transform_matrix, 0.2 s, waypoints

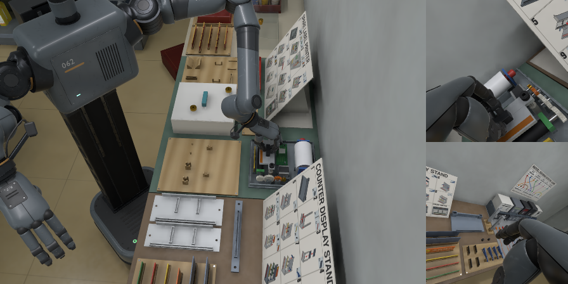R 539 -319 476, 0 0 -100, 100 0 0, 96, tips 17 -13 122, 29 106 123, 6 107 125, -18 107 121. L 500 367 98, 4 6 -100, -74 -66 -6, 9, tips 17 -35 123, 25 -60 124, 6 -60 124, -13 -42 57. Base. Camera 1017 -272 1125, -50 39 -77, 65 76 -5
right matrix: 0.000 1.000 -0.001 0.539 1.000 0.000 0.000 -0.319 0.000 -0.001 -1.000 0.476; gripper: 0.096; thumb: 0.017 -0.013 0.122; index: 0.029 0.106 0.123; middle: 0.006 0.107 0.125; ring: -0.018 0.107 0.121
left matrix: 0.667 -0.745 0.037 0.500 -0.745 -0.664 0.055 0.367 -0.016 -0.064 -0.998 0.098; gripper: 0.009; thumb: 0.017 -0.035 0.123; index: 0.025 -0.060 0.124; middle: 0.006 -0.060 0.124; ring: -0.013 -0.042 0.057
base: 0.000 0.000 0.000

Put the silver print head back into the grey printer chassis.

right matrix: 0.000 1.000 0.000 0.539 1.000 0.000 0.000 -0.319 0.000 0.000 -1.000 0.476
left matrix: 0.666 -0.745 0.038 0.499 -0.745 -0.664 0.061 0.366 -0.020 -0.069 -0.997 0.096; gripper: 0.000; thumb: 0.019 -0.052 0.116; index: 0.024 -0.051 0.121; middle: 0.006 -0.052 0.121; ring: -0.013 -0.041 0.057
